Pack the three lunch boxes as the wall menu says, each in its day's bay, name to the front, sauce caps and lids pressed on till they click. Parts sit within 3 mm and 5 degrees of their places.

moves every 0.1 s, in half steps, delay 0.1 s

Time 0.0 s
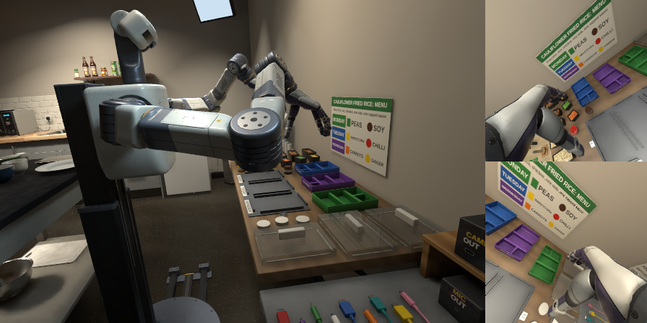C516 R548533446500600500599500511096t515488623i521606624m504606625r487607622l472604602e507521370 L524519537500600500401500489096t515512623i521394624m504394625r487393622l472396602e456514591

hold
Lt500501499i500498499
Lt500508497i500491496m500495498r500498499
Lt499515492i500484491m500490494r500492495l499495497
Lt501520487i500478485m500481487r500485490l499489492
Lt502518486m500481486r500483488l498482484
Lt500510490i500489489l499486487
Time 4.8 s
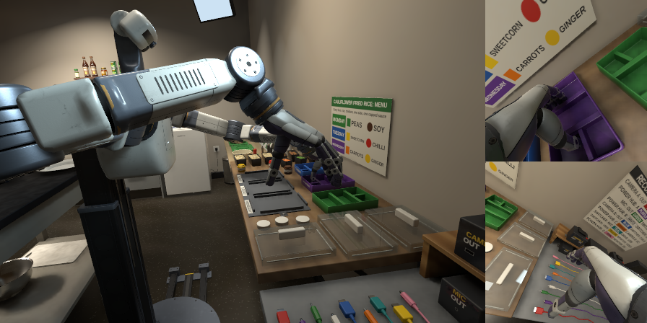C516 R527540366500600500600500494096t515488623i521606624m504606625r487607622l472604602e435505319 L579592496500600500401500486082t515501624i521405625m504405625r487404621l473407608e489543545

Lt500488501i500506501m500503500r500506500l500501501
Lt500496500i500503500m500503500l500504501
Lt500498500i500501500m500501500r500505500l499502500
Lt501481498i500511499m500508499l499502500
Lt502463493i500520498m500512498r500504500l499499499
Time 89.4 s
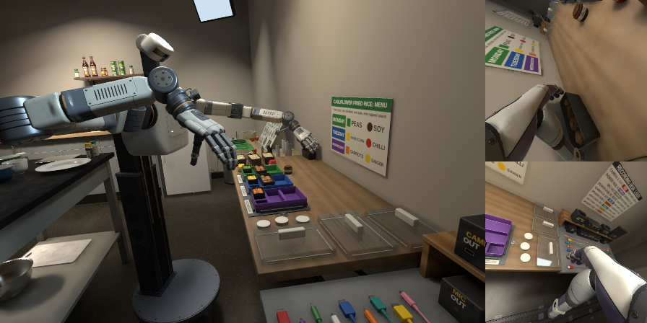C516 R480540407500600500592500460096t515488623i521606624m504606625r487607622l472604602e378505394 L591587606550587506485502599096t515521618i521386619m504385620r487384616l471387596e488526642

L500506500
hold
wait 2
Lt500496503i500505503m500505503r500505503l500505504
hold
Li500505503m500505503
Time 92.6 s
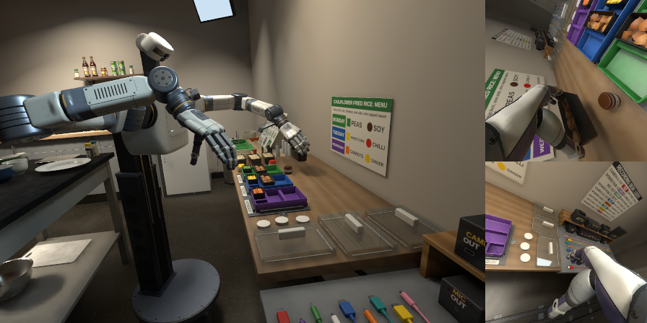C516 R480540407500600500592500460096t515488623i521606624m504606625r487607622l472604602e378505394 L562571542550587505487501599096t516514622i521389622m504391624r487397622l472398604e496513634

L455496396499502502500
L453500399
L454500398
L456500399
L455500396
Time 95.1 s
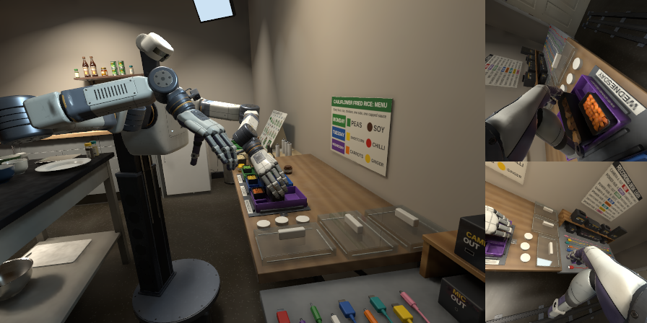C516 R480540407500600500592500460096t515488623i521606624m504606625r487607622l472604602e377505394 L524583460548588504490501599096t515514622i521389622m504391624r487397622l472398604e507527564

L498506499
hold
hold
Lt500492502i499508503m500505501
L500498500t500497501i500503501m500502501
Lt500501499i500499499m500499499r500499500l500499499
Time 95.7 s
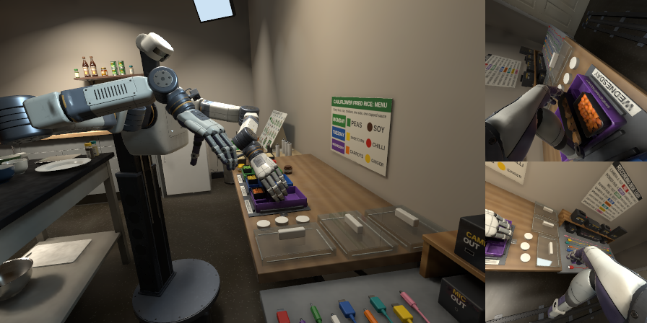C516 R480540407500600500592500460096t515488623i521606624m504606625r487607622l472604602e377505394 L524585460548588504490501599096t515515621i521390622m504392624r487397622l472398604e507529563

L500496500t500503498i500497498m500497498r500496500l500497498
L500486500t500505497i500495497m500495497r500494499l500494496
L499474504t500505497m500494496r500488495l500492495
L501466523t500503498i500498498r500491495l500493495e510476524
L503466548499500502500l500495496e515474549
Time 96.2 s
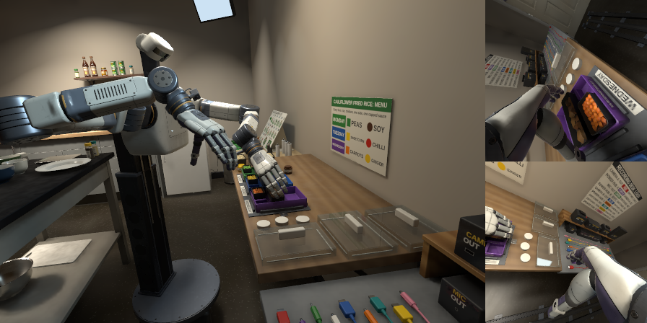C516 R480540407500600500592500460096t515488623i521606624m504606625r487607622l472604602e377505394 L524582461548588504490501599096t515521618i521385619m505386621r487388619l472391599e508527564

L506474579499500504500i500501500e516480579
L506484601500500507500e513484601
L506494611500500510500e506488611
L506498611499500512500e498488615
L506498611498500513500
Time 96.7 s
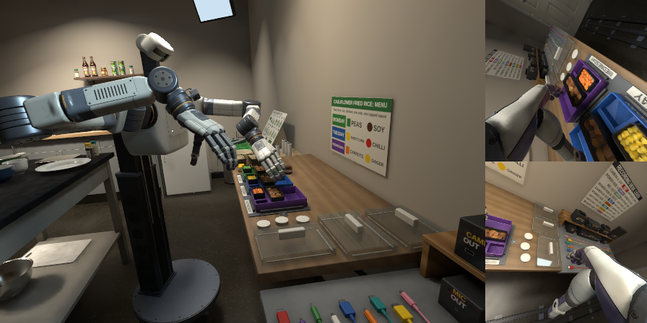C516 R480540407501600500592500460096t515488623i521606624m504606625r487607622l472604602e377505394 L525577484544590503490502599096t515521617i521385619m504384620r487384617l472388596e511522585

L506500614499500516500
L506500614499500516500
L508500612499500516500
L506500611500500514500e459476601
L506502611500500514500
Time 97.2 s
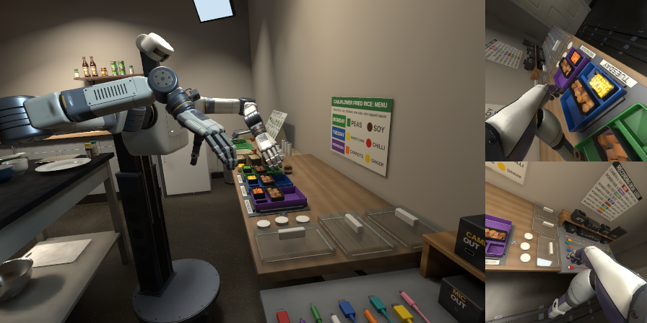C516 R480540407501600500592500460096t515488623i521606624m504606625r487607622l472604602e377505394 L527577514532595501490502599096t515521617i521385619m504384620r487384617l472388596e505520616

L507500609499500516500
L508500612499500516500
L508500612500500514500
L506500611500500514500
L507500609499500516500
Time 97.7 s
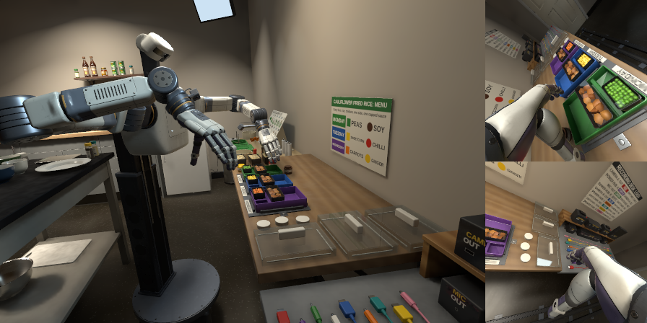C516 R480540407500600500592500460096t515488623i521606624m504606625r487607622l472604602e377505394 L528577543519598500490502599096t515521617i521385619m504384620r487384617l472388596e491515640

L507500609499500516500
L509500611499500516500
L507500609500502514500
L506502611501502513500e449490535
L506504611499500512500
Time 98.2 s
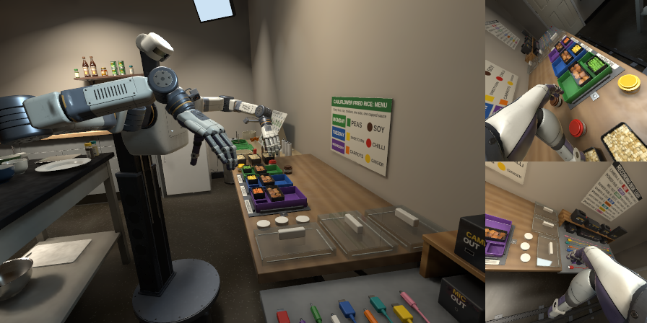C516 R480540407500600500592500460096t515488623i521606624m504606625r487607622l472604602e377505394 L530577572506600498490502600096t515521617i521385619m504384620r487384617l472388596e474515655

L507506607499500509500
L503510597501500506500
L503514573
L504518547
L501512523
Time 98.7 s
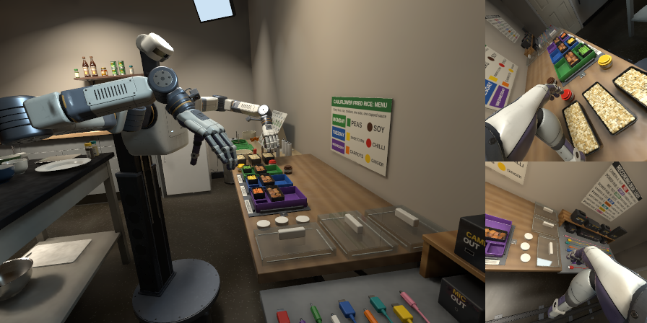C516 R480540407501600500592500460096t515488623i521606624m504606625r487607622l472604602e377505394 L531579597500600498490502599096t515521617i521386619m504384620r487384617l472388596e464514661

hold
L500500500
hold
L501502498
L501512498499500502500
L500524500
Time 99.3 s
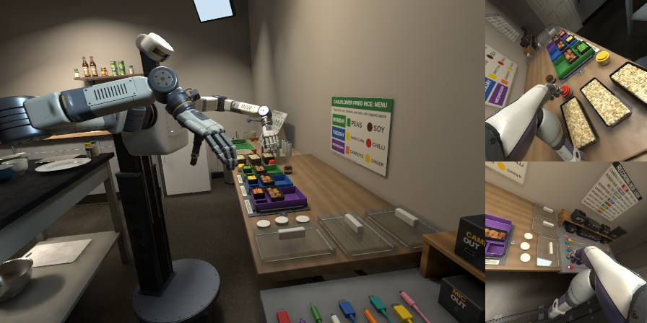C516 R480540407500600500592500460096t515488623i521606624m504606625r487607622l472604602e377505394 L531580598500600498490502600096t515521617i521386619m504384620r487384617l472388596e463514662

L500532500
L500530500
L500522500
L500514500
hold
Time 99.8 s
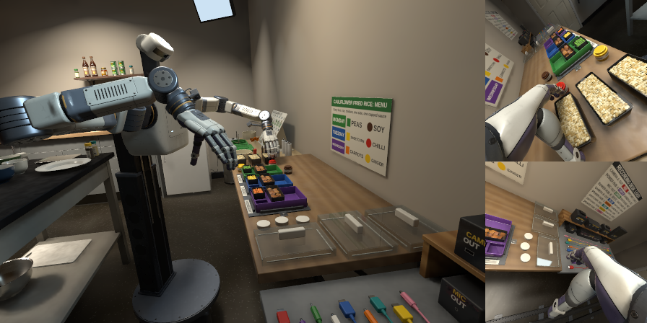C516 R480540407500600500592500460096t515488623i521606624m504606625r487607622l472604602e378505394 L531588598499600498490502599096t515521617i521386619m504384620r487384617l472388596e465516661

L500502500
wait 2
Lt503498502i500504502m499504502
Lt503492504i501505502m499505501
Lt502493503i501505502m499505501
Lt499495503i501505502m500506501
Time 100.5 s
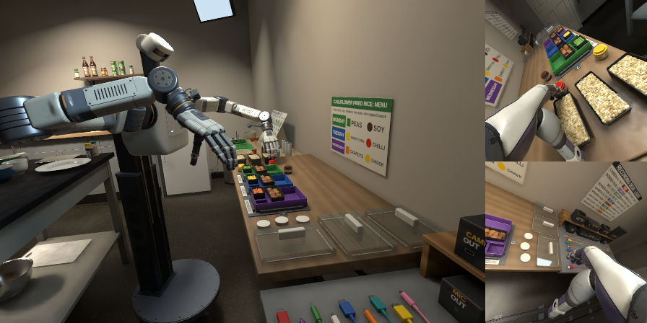C516 R480540407500600500592500460096t515488623i521606624m504606625r487607622l472604602e377505394 L531588598500600498490502599096t517520619i522388620m504387621r487384617l472388596e465516661

Lt497493503i500505502m500505501
Lt497492503m500505501
Lt499491503i500504501m500505501
Lm500506501
Lt501492502
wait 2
L500488500
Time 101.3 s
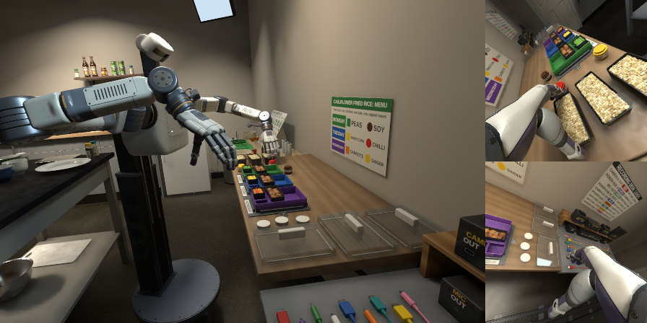C516 R480540407500600500592500460096t515488623i521606624m504606625r487607622l472604602e377505394 L531588598500600498490502599096t516516621i522391621m504392621r487384617l472388596e465516661

L501472498
L501452488
L499440470
L500444440
L503458412e540490481
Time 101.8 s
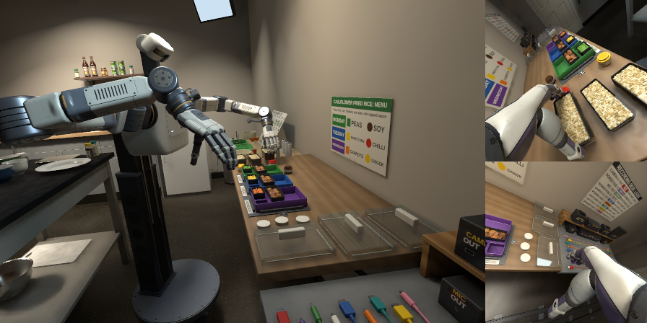C516 R480540407500600500592500460096t515488623i521606624m504606625r487607622l472604602e378505394 L531577594500600498490502599096t517516621i522391621m504392622r487384617l472388596e465514660

L504476396502498501500
L502486392
L500496391
L501498393
L502500395498498499500e561498450
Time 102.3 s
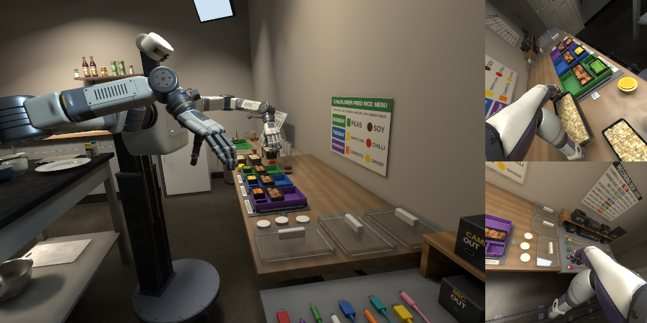C516 R480540407500600500592500460096t515488623i521606624m504606625r487607622l472604602e377505394 L531573569499600499489501599096t517516621i522391621m504392622r487384617l472388596e477514653

Re500500500 L501500393e563494444
L501504396e561494440
L502506406500500500500
L502510431
L500514454
